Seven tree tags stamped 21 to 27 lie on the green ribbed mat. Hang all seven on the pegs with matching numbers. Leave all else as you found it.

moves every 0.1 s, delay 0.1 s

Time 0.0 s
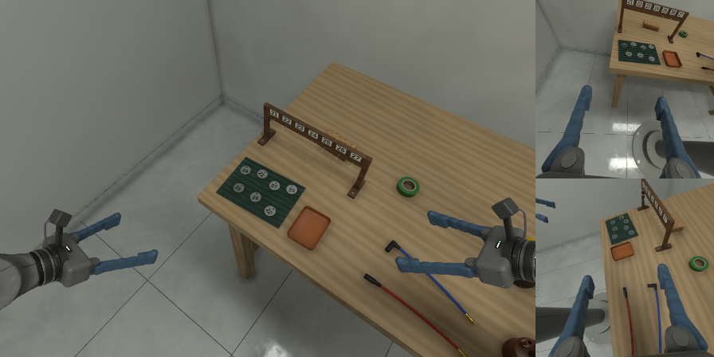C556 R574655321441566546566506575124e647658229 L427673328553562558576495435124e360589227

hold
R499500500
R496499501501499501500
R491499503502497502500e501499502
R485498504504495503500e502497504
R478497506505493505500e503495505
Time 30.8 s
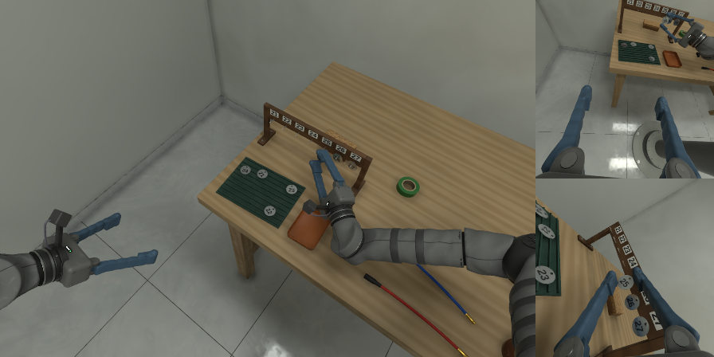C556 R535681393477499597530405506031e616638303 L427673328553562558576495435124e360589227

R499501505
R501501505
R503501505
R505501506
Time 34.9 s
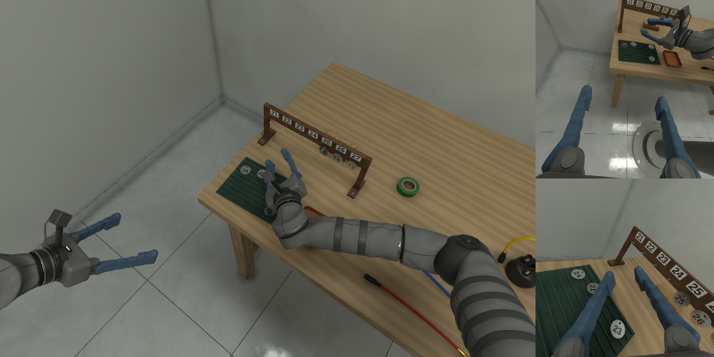C556 R503687396488531594582450527039e587651308 L427673328553562558576495435124e360589227

R457517510477510533500
R456521510480509529500
R459525510484507523500
R469525508490505515500
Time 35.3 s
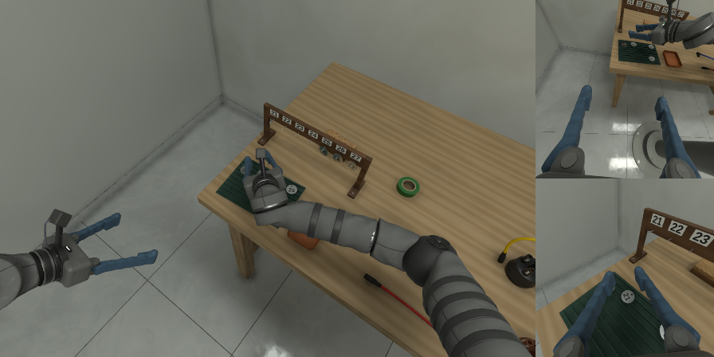C556 R489693400484549586596489524039e573654308 L427673328553562558576495435124e360589227

R481522505
R492514502
hold
R499502500500499500500
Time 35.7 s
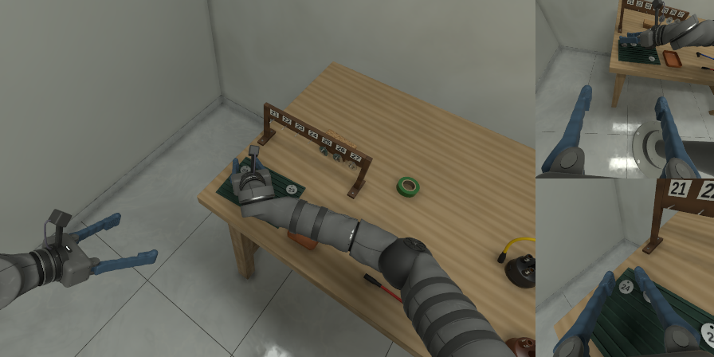C556 R483700401482553583598500521039e567655307 L427673328553562558576495435124e360589227

hold
hold
hold
hold
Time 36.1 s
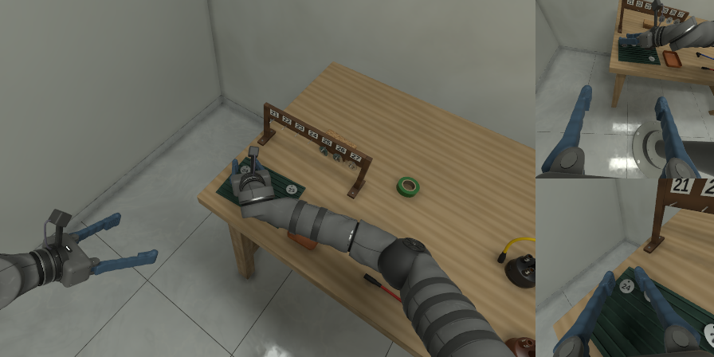C556 R482700401482553583598500522039e567655307 L427673328553562558576495435124e360589227

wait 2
R501505500500502500500
R501510500500504500500
R501514499500506500500
R500513500500505500495
R500513500
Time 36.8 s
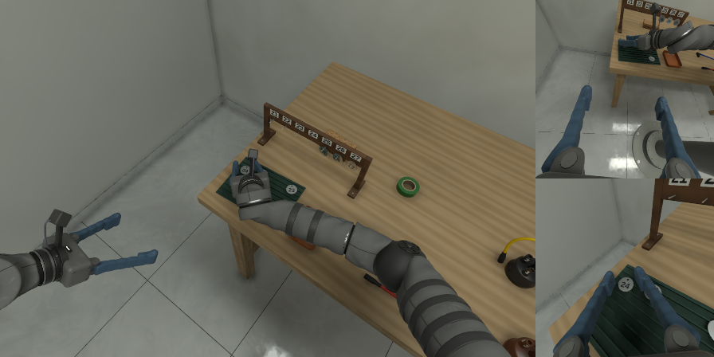C556 R483704401486553584599500517039e564656306 L427673328553562558576495435124e360589227

R500512500500500500493
R500510500500498500500
R501510500499497500490
R500508500499497500500
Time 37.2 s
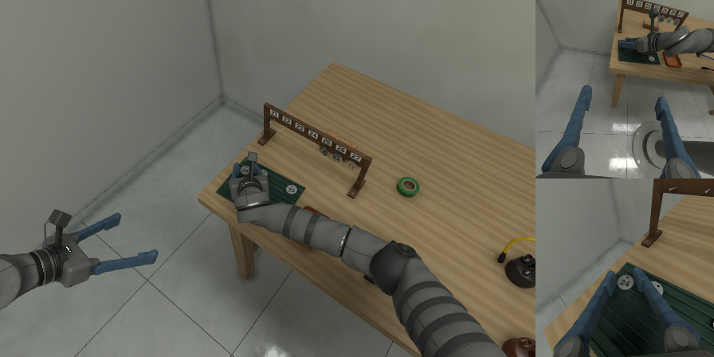C556 R483705401484552584598500518032e564657306 L427672328553562558576495435124e360589227

R501508499499498499500
R501509499499498499497
R501509499
R501507499499499500500
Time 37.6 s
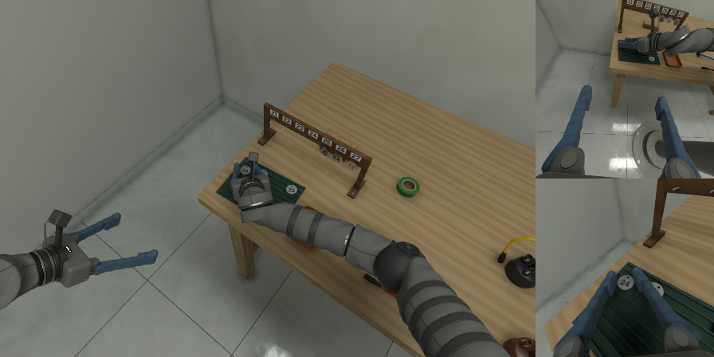C556 R482705401482552583598500521031e565656306 L427672328553562558576495435124e360589227

R501504499
R501497499
R502489499
R505479498501500498500
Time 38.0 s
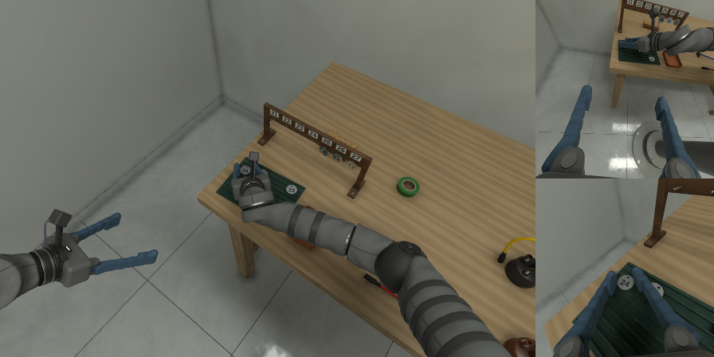C556 R483705401482553583598500522031e566656306 L427673328553562558576495435124e360589227

R510470498503499495500
R519467495509496487500
R529466493514493479500
R535470491519491472500
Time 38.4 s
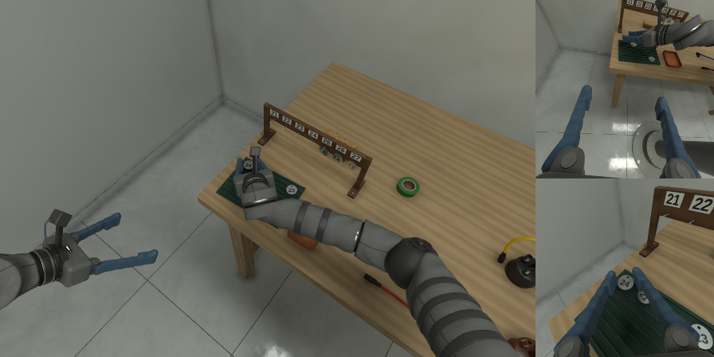C556 R488695400484548586596487525031e573654308 L427673328553562558576495435124e360589227

R538475491521490469500
R538480491522490467500
R539482492523490467500
R539484492523489467500
